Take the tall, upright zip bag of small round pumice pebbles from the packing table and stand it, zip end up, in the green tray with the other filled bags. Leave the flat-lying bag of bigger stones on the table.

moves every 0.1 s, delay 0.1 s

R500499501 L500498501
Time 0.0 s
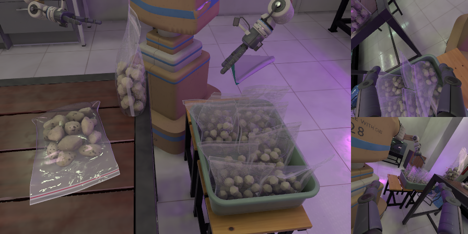C543 R411614518594507467472463412126t500426646i500574647e362602597 L540621444434573483520539590126t500575646i500426647e610575507

R500496501 L500495501e501493500
R500489502e503493496 L500489501e501477503
R501480502499500500500e504486495 L500481502499500500500e501464504
R501474502e505480494 L500474502e500459503
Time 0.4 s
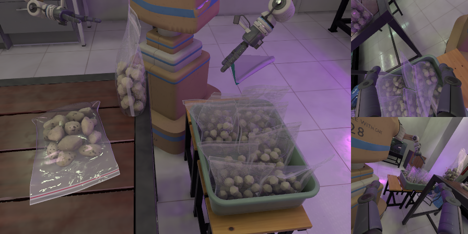C543 R411611518594507467471463412126t500426646i500574647e363601597 L540618444434573483520539590126t500575646i500426647e610571507

R501471501e504476494 L500471501e500460501
R500475501e504477494 L500475501e500465500
R500478501e504477494 L500477501e500469499
R500478501e504477494 L500477501e500469499
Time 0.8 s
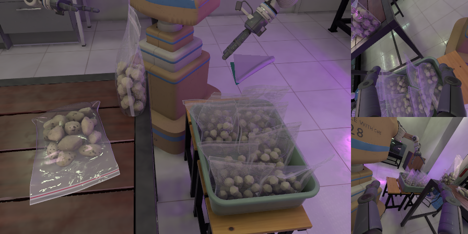C543 R411600518594507467471463412126t500426646i500574647e365592595 L540607445434573483520540590126t500575646i500426647e610555509

R500479501e504477495 L500479501e499470498
R501483501e504478494 L500483501e499471497
R501490502e504483494 L500490501500500500500e499476496
Re503492495 Le498486498
